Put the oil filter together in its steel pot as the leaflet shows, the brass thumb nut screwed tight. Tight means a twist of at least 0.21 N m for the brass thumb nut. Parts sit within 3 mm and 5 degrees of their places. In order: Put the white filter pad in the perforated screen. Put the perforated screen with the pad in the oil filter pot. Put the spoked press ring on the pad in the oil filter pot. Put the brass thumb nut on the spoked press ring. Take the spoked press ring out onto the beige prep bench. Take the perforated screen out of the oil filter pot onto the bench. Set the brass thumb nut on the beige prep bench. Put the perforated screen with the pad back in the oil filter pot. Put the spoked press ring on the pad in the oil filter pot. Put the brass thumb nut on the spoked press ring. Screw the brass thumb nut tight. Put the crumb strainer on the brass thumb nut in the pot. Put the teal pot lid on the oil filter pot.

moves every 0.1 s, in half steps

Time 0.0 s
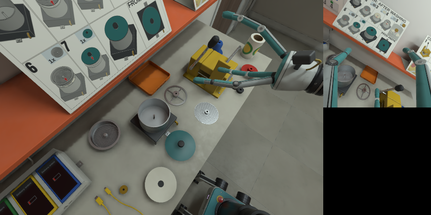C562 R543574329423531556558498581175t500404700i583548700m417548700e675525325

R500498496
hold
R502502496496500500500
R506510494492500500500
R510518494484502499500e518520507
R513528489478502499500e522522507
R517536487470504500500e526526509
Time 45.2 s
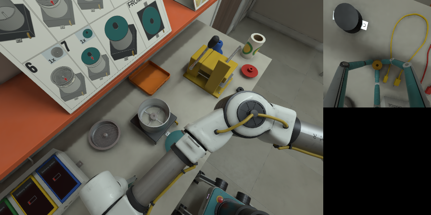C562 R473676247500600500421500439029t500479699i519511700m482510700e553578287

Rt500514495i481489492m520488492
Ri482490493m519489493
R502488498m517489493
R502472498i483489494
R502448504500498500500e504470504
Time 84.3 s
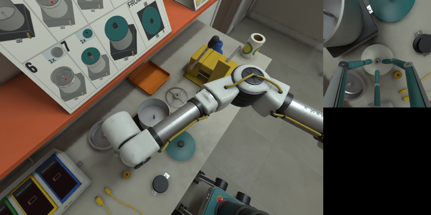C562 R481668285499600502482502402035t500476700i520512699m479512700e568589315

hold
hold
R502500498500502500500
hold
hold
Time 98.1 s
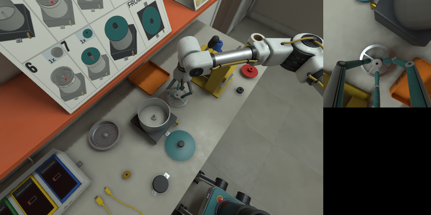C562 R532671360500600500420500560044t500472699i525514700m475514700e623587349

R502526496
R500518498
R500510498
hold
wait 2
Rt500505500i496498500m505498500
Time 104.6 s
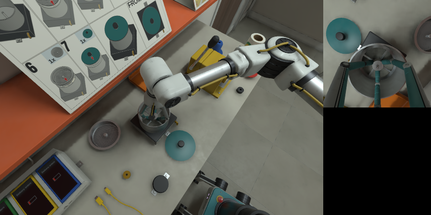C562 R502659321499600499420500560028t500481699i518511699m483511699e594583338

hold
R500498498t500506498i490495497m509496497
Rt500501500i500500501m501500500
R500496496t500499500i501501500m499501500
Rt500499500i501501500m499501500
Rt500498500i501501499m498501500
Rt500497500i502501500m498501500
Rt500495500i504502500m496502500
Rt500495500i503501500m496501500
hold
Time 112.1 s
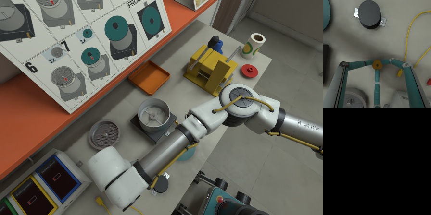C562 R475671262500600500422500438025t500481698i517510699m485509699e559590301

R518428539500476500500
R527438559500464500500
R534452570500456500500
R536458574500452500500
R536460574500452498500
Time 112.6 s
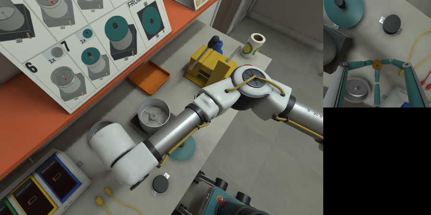C562 R480659274499600500439499420025t500481698i517510699m485509699e565584311

R536460574500452498500e539478550
R536462574500452498500
R536462576502452500500
R536462574502454500500
R536462574500454500500
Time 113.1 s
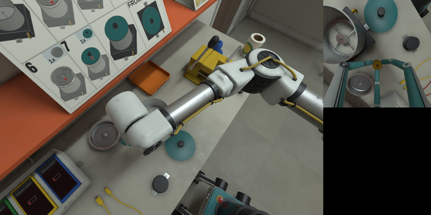C562 R488651290500600500471500404025t500481698i517510699m485509699e575580323

R534462574500454498500
R536462574500452498500e544484538
R534462574502452500500e544484536
R538462578502454500500t500514496i474484489m524482489e546480536
R540466584502454498500t500512497i474482488m526479487
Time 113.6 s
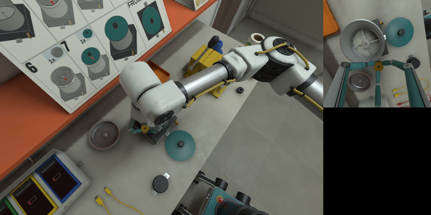C562 R494643304499600499506499400024t500491695i514515698m480515700e584576331

R541470594502456498500t500508497i478480490m530479487
R538498584500458498500i479490492m530491490
R527502559500464500500t500508497i478492492m525499493
R518518531502476500500i477491491
R506530510t500506498m525498493
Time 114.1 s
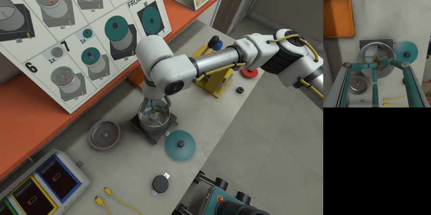C562 R502641321500600499534499406013t500495694i514506698m481503699e593576337

R500528498m525496492
R500518496
hold
Ri477490490
hold
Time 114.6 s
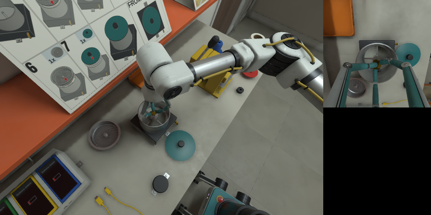C562 R502646321500600500535500406014t500495694i514505698m481504699e593578337

hold
R502482496m525496492
R500468496t501504498i476490490
R497448490t501504498
R493442478502500502500t501504498
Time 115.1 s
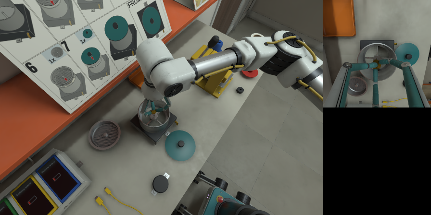C562 R502642321500600500535500406014t500495693i515505698m482504699e592577337

R481454451506500502500t501505499e473472479
R468474424510500503500t501505499e456480468
R459492404512500503500t501505499e446486459
R453498396512500503500t501505498e439492451
R455500394512500503500t501504498e439494447
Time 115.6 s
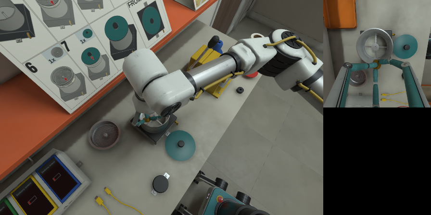C562 R495637307498600506535506407014t500495694i515505698m482504699e584572330

R457504394512500505500t501504498i475491489m524495493e437496443
R459520398514500507500t501504498
R463538406516500507500t501504499m523495493
R474566425518500507500t501504499
R483586443518500507500t501504499
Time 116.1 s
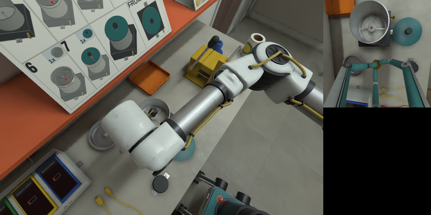C562 R486642287494598517535518408014t500494694i515505698m481504699e571573318

R490600456518500507500t502504499
R494604462518500507500t502504499e472546469
R494600466518500507500t502504498i474491489m522495493
R496594468518500507500t502504498
R497576474514500507500t502504498
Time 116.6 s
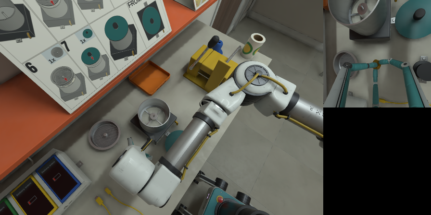C562 R484664281490595531533532411014t500495694i514505698m481504699e565583311

R499558478510500505500t502504499m523496493
R499534486506500504500t500506499i484492494m523490490
R500518492t500507499m519490492
R500504498502500500500t500489506i508504505m495504504
R500500498t500493505i504502504m498502503
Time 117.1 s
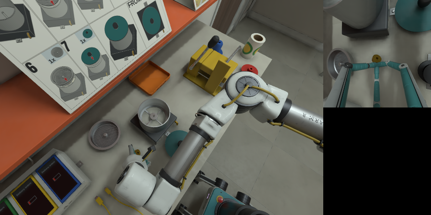C562 R483672278488593535533537413000t500493696i505502696m494502697e563588308

Rt500496504i502502504m500501503
Rt500503501i498499501m503499501
Rt500505500i496498500m504498500
Rt500500499i502501500m497502500
R502492498t500494500i506504500m492505500
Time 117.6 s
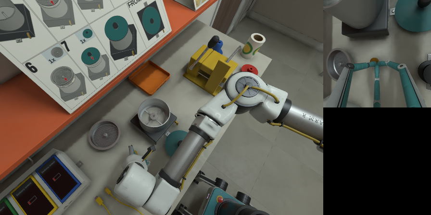C562 R483672278488593535533537413002t500491699i507504700m495503700e563588308

R502488498t500499500i501501500m497502500
R500484498t500496501i504502500m496503500
R500484500498500500500t500498500i502501500m498501500
R496486502492500498500t500493500i507504500m493504500
R496488506486500495500t500499500i501501500m499501500
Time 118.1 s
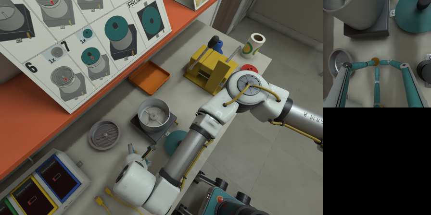C562 R483670279488593534533536413018t500484700i513508700m487508700e563587309

R495494510482500493500t500495500i504503500m496503500
R493498514478500491500t500499500i501501500m499501500
R491500514476500491500t500493500i506503500m494503500
R491500514474500491500t500499500i501500500m499500500
R491500514472500491500t500494500i505503500m495503500
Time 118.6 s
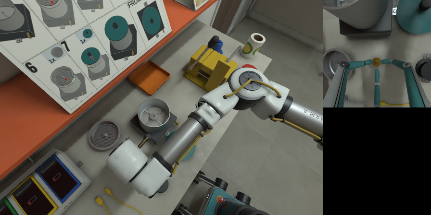C562 R481670281494598519534519408030t500478700i519511700m481511700e566588312

R491500514472500491500t500499500i501501500m499501500
R491500514476500493500t500494500i505503500m495503500
R495500512480498493500i504502500m496502500
R496500506486500495500t500497500
hold
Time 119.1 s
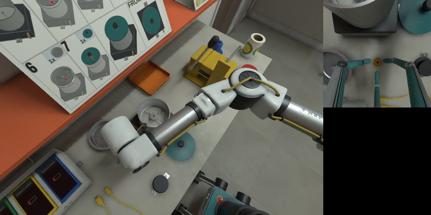C562 R480670283500600501535501407043t500472700i524514700m476514700e567590314

R500498498498500500500
hold
hold
R502508498
R504520498
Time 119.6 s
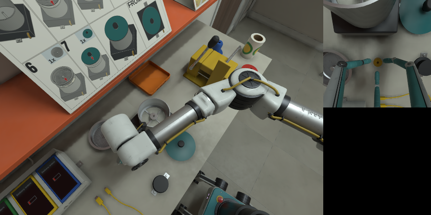C562 R480671283500600500535500407043t500472700i524514700m476514700e567591314

R504530498
R502528498
R502520498
R500512496
hold
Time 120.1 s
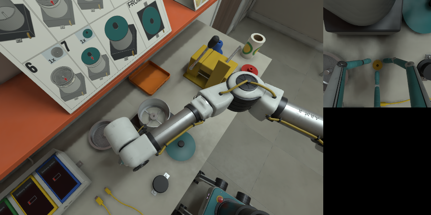C562 R480676283500600500535500407043t500472700i524514700m476514700e567594313

hold
R502498498
hold
hold
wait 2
Rt500506500i495497500m505497500
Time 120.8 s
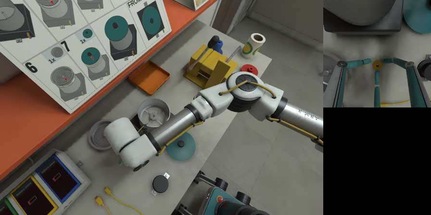C562 R480677283500600500535500407043t500472700i524514700m476514700e567594313

hold
Rt500506500i495497500m505497500
Rt500506500i495497500m505497500
Rt500505500i495497500m505497500
Rt500502499i497498499m502498499
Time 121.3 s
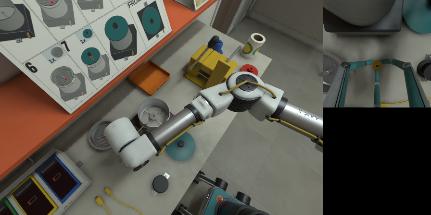C562 R480676283500600500535500407029t500480700i519511701m482511700e567594313

Rt500506498i492495497m508496497
Rt500510497i487492495m513493495
Rt500512496i485491494m515492494
hold
R500486498
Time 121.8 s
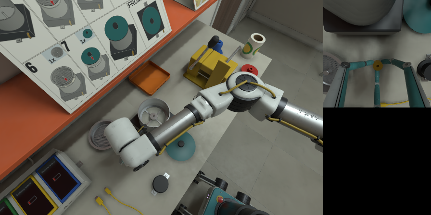C562 R480677283500600500535500407027t500482699i518510700m483510699e567594313

R500466498t500510497i485492495e498478500
R500438498
R502414498t500506498i489494496m510495497
R506400502i488494496m511495497
R508392510t500508498i486493495m513494496
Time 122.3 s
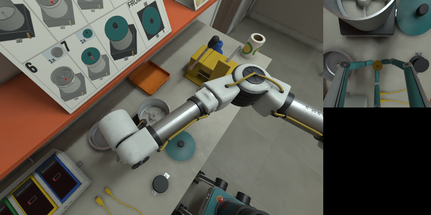C562 R481662283499600500535500406027t500481699i518511700m483510699e568587315

R513390517t500510497i485492495m514493495
R517390527m515493495e515442517
R520402531
R517420529i484492495
R513446519500500498500
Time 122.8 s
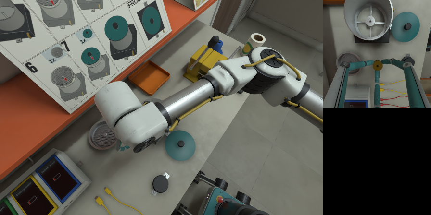C562 R484642289499600500535500406027t500482699i518511700m483510699e571576319

R509468512
R504482504
hold
hold
hold
hold
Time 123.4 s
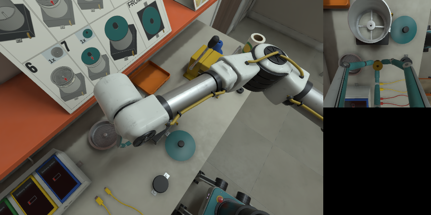C562 R485639291500600500535500406027t500482699i518511700m483510699e572574319

R511498515
R524496539
R542496574
R557494597e567498563
R566494613
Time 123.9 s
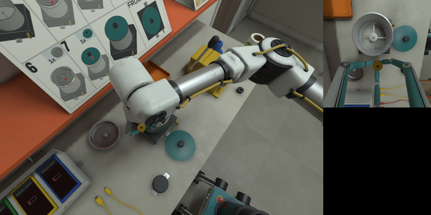C562 R492639303500600500535500406027t500482699i518511700m483510699e579575326

R566496615
R557506597t500509498m516494495
R544520576
R526532543
R513536517
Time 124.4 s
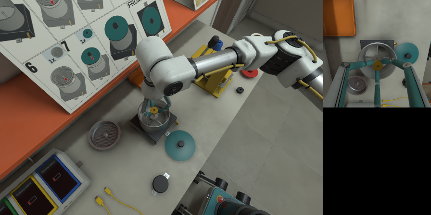C562 R502643321500600500535500406027t500482699i518511700m483511699e592577337

R504528502
R500516496
R500504496
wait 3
R500498498
R498498496
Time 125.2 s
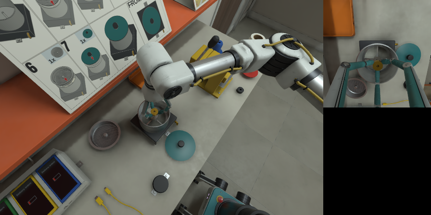C562 R502646321500600500535500406027t500482699i518511700m483511699e593579337

R498502496
R498504496
R500508498
R502512498
R502520496e498506500
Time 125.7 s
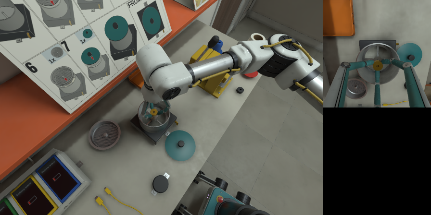C562 R501648321500600500535500406027t500482699i518511700m483511699e592580337

R502528496
R502528496i483493494
R500524498
R500514498
R500508498
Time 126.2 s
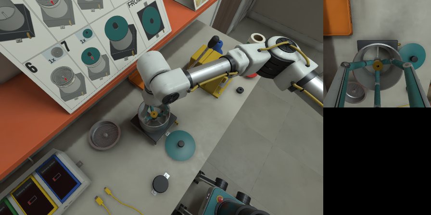C562 R502653321500600500535500406027t500482699i518511700m483511699e592582337

hold
hold
R500498496500524500500
R500498496500550500500
R500498496500588500500
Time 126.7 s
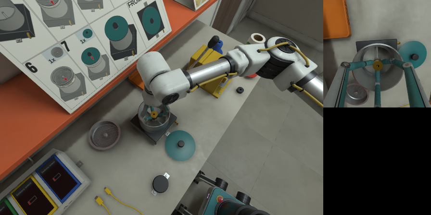C562 R502654321500600500525500403027t500482699i519511700m484512699e592582337

R500498496502614500500m513491495e502500500
R500498496502632500500
R500498496500638500500e500496500
R500498496500640500500
R500498496500640500500i482495494m512491496
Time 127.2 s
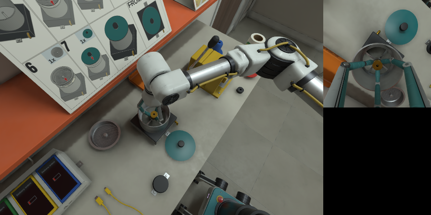C562 R502654321500600500438500421027t500481699i519509699m485511699e592582337

R500498496500640500500e500500500
R498498496500640500500
R498498498500642502500
R498498498500642500500e500500500
R498498498500642500500
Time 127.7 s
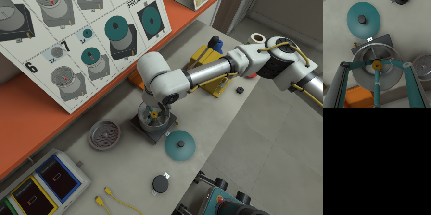C562 R502654321500600500401500513026t500480700i517510699m484510699e592582337

R498498498500640500500
R498498496502640500500e502498500
R498498498502640500500
R498498498502640500500i486495496
R498498498500642502500e502500502
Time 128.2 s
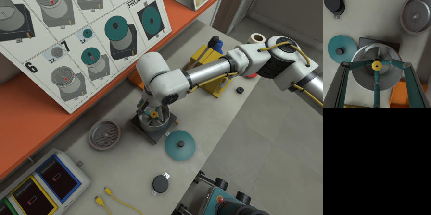C562 R502654321501600500460501591026t500480700i516510699m482509700e592581337

R500498498500642502500
R500498498500642502500
R500498498500640500500t500512497i488493496m515493495e504498502
R498498498500632500500
R498498498502594500500
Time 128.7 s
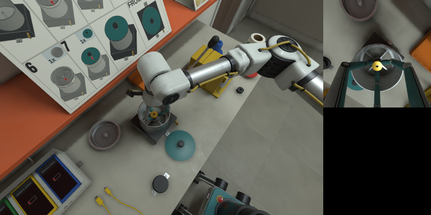C562 R502654321500600499557501582026t500481699i516511699m483511700e592581337

R498498498502552500500
Rt500510497m514490495
R500498500
hold
Rt500507498i490494497m511493496
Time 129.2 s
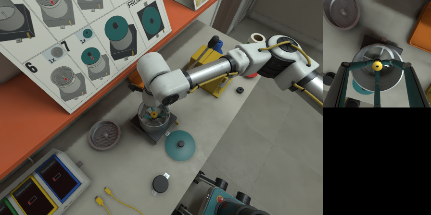C562 R502654321500600500574500567026t500481699i516511699m482511700e592581337

R500500500500496502500t500503499i497498499m504498499
R500500500500490502500t500499500i501500500m500501500
R500500498500478500500t500499500i501501500m499501500
R500498498500460500500t500498500i502501500m499501500
R500498498500426500500t500498500i502501500m499501500
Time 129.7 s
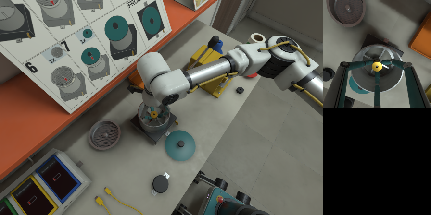C562 R501654321500600500563500577032t500479700i518512699m479512700e592581337

R502498498500392500500t500494500i505502500m497502500e500500500
R502496498500370500500t500495500i504501500
R502496496500362500500m498501500
R500496496500360500500e498502498
R502498496500358500500
